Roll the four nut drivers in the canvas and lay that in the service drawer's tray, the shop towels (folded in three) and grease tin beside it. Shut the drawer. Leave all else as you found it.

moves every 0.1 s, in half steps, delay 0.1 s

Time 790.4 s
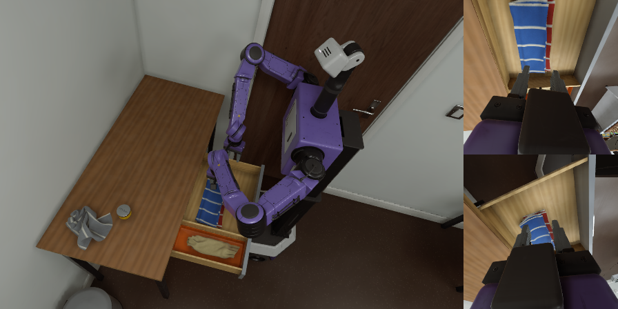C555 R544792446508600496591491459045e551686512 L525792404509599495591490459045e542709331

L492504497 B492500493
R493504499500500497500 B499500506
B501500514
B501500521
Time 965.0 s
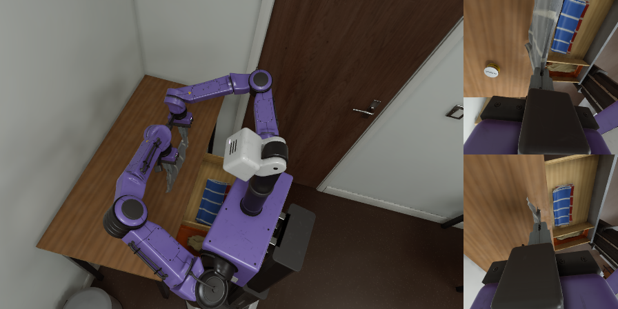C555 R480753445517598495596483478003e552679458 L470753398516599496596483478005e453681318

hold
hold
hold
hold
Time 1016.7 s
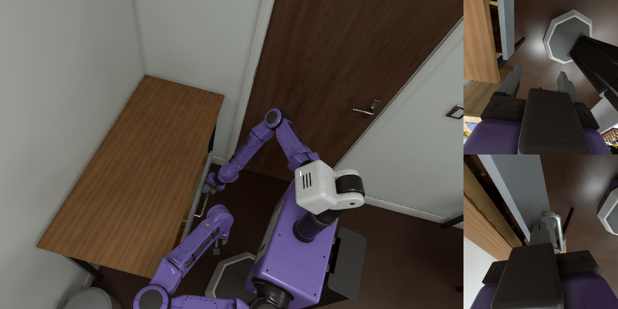C555 R506826414449586498583549473001e578713444 L519780337499600500598500478074e475707268

R490498503
R493500502
hold
hold
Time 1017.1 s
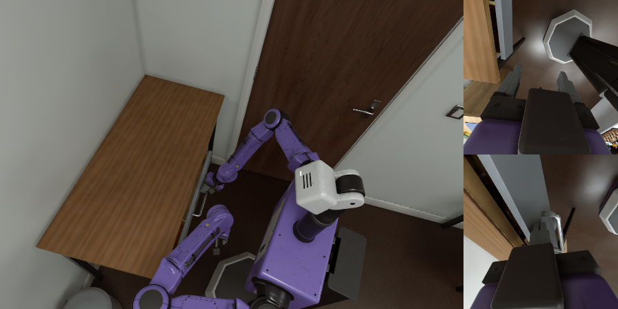C555 R505826415448586498583549473001e577713443 L519780337499600500598501478074e475707268

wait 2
R496500502
R492500501500498500500
R490500503
R490500503
R490500503
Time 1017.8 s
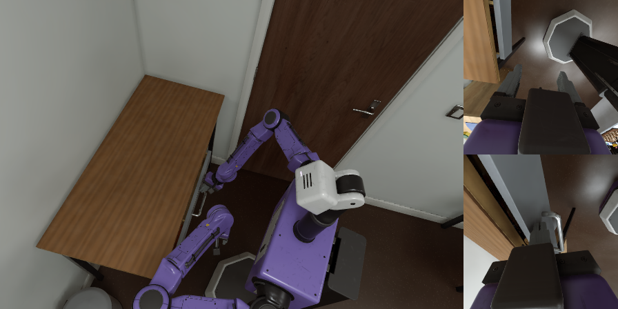C555 R504826415448586498583549473001e576713443 L519780337499600500598501478074e475707268

R490500503
R490500503
R490500503
R490500503
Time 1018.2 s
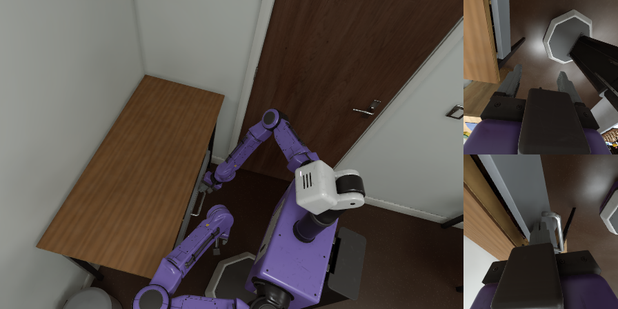C555 R502826415448586498583549473001e575713443 L519780337499600500598501478074e475707268

R490500503
R492500501
R492500501
R492500501
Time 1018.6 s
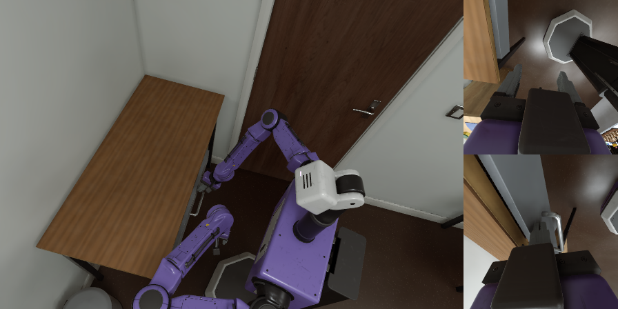C555 R501826416448586498583549473001e574713442 L519780337499600500598501478074e475707268

R490500503
R490500503
R490500503
R490500503
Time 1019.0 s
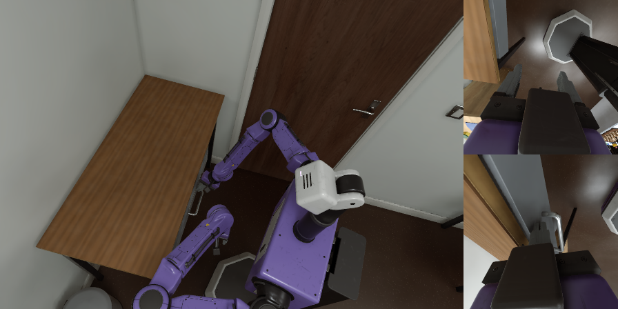C555 R499826416448586498583549473001e573713442 L519780337499600500598501478074e475707268

R490500503
R490500503
R490500503
R490500503
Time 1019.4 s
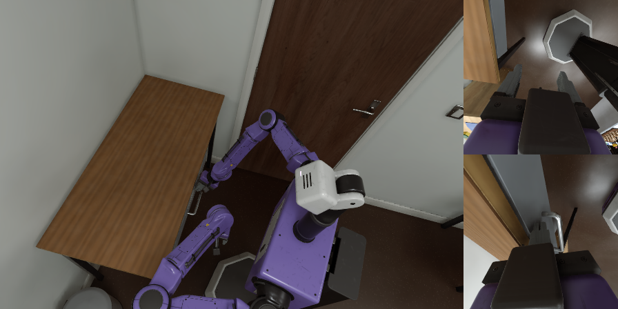C555 R498826416448586498583549473001e571713441 L519780337499600500598501478074e475707268

R490500503
R490500503
R488500503
R485500503
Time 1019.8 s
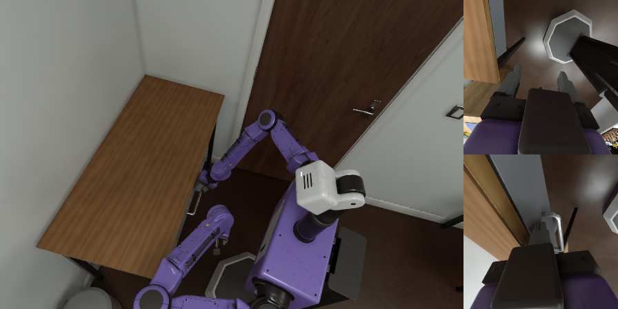C555 R497826416449586498583549473001e570712441 L519780337499600500598501478074e475707268

R497502500500500500500
hold
hold
hold
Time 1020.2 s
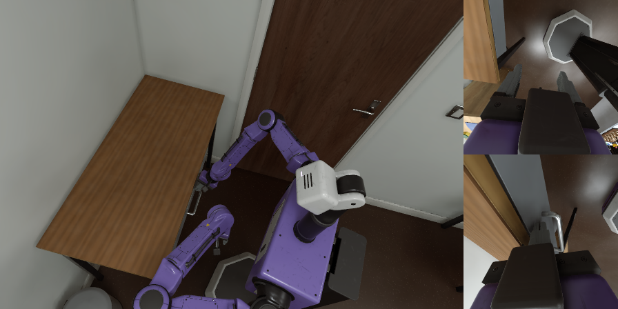C555 R497826416449586498583549473001e570712441 L519780337499600500598501478074e475707268

hold
hold
R497500500500500503500
R500498500
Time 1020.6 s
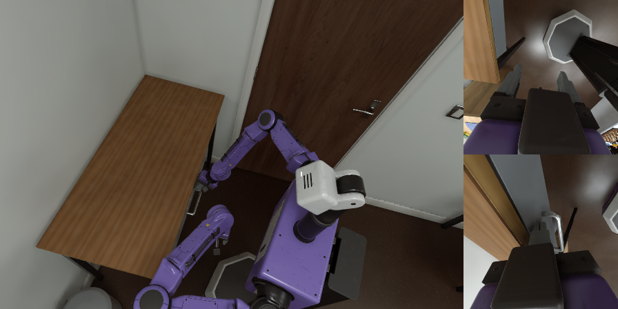C555 R497826416449586498583549473001e570712441 L519780337499600500598501478074e475707268

R503494500
R508490499
R515486497
R522484497
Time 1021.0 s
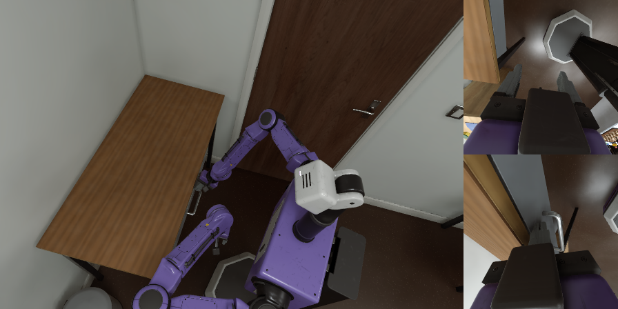C555 R497825416448585498582550473001e572712442 L519780337500600500598500478074e475707268

R528476497
R531472499502500501508
R538466500501500498500
R543462503502500494514
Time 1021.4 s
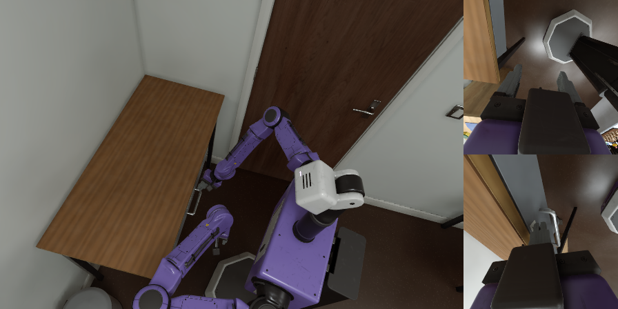C555 R502821416448585498582550473010e577709443 L519780337500600500598500478074e475707268

R547454509502500491500
R551452512503500490513
R553450516504498488500
R554452519505498487510
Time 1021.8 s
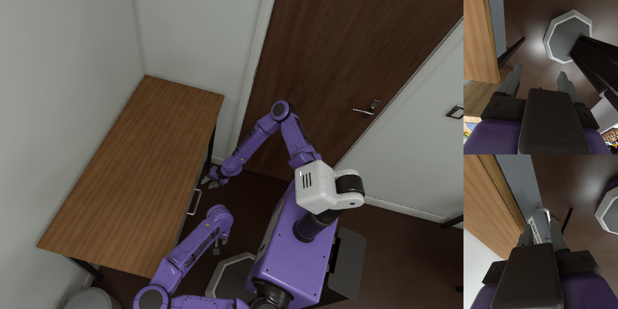C555 R511814417451587499584547474036e583700445 L519780337500600500598500478074e475707268

R552454521504500485500
R551456522504500485510
R550456527504500485500
R551456529505500487510
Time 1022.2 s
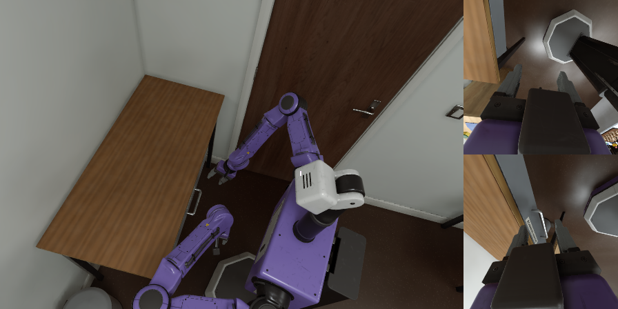C555 R520805421458591501588541476056e587687443 L519780337500600500598500478074e475707268

R552458531505500487500
R551460532505500484508
R548462533505500484500
R541466532505500487504
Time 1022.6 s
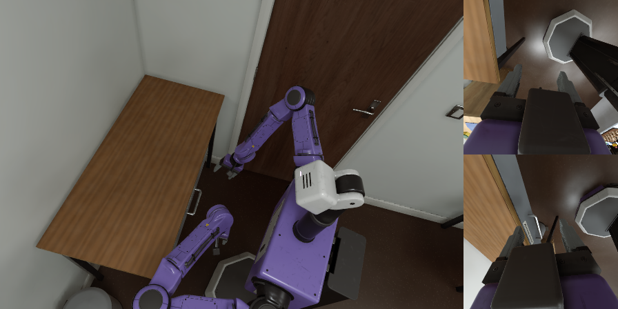C555 R530797426465594503591535477074e587672437 L519780337499600500598500478074e475707268

R533472529503500490500
R529478525503500492500
R521484519502500494500
R514490511502500494500
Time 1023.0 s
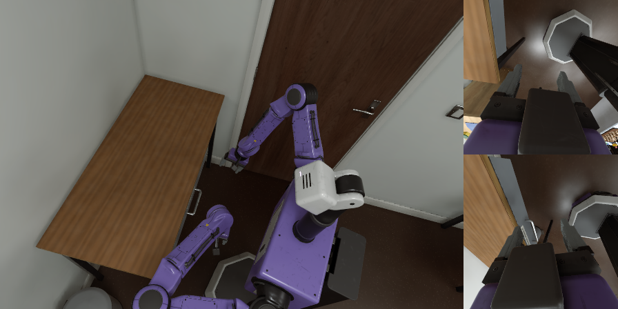C555 R536792431472596505593529478078e583661428 L519780337500600500598500478074e475707268

hold
hold
R500500500
hold
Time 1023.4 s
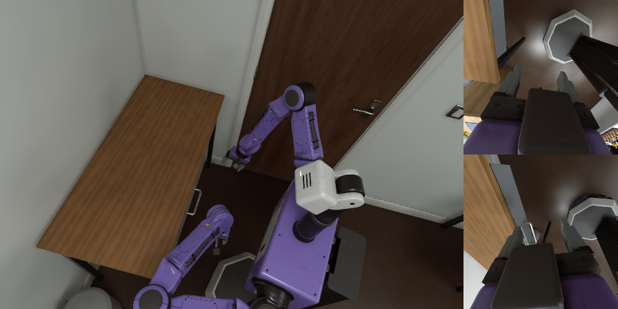C555 R538791432474596506594527478078e580659424 L519780337499600500598500478074e475707268

hold
hold
hold
hold
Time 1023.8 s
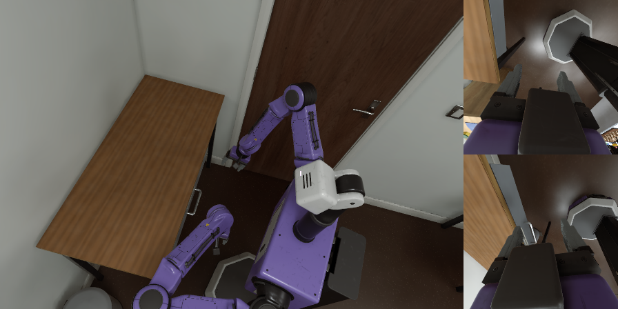C555 R538791432474596506594527478078e580659424 L519780337499600500598500478074e475707268

hold
hold
hold
hold
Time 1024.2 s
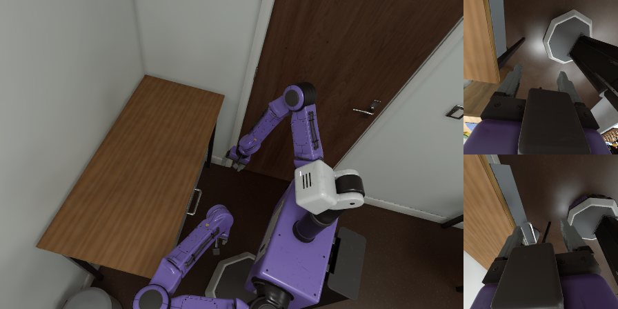C555 R538791432474596506594527478078e580659424 L519780337499600500598500478074e475707268

hold
hold
hold
hold
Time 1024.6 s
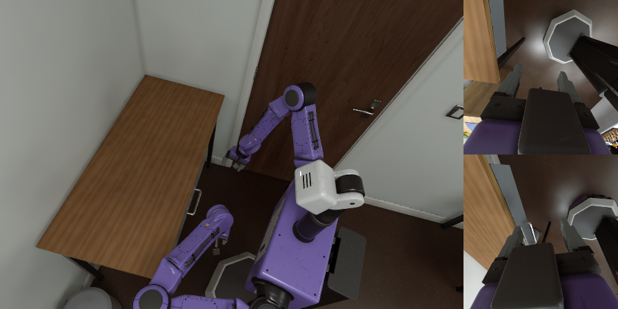C555 R538791432474596506594527478078e580659424 L519780337499600500598500478074e475707268

done
